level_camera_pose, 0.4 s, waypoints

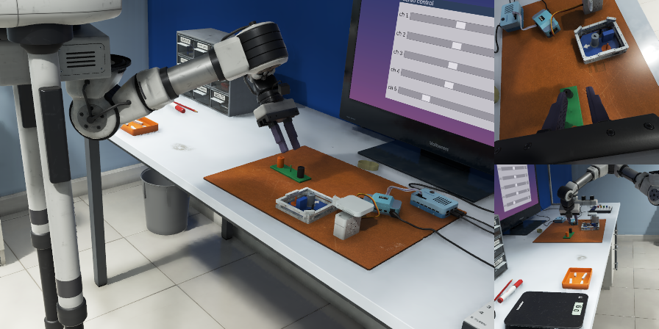R 138 538 1370, 40 78 -48, -77 0 -64, 32. Base. Camera 1384, 2 40 92, 100 -5 0
R535635592540578452423500436032 B500500500

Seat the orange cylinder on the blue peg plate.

R530640607551579467446500416032
